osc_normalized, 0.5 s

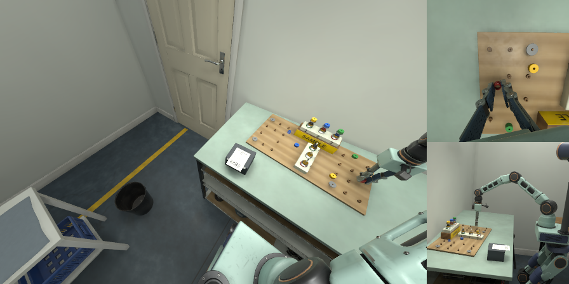R 612 -204 63, 1 0 -100, -20 98 0, 19. Base. Camera -20 180 672, 50 38 -78, 61 -80 0

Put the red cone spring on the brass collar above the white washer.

[0.000, 0.700, 0.247, 0.011, 0.002, 0.450, 0.79, 0.000, 0.000, 0.000]
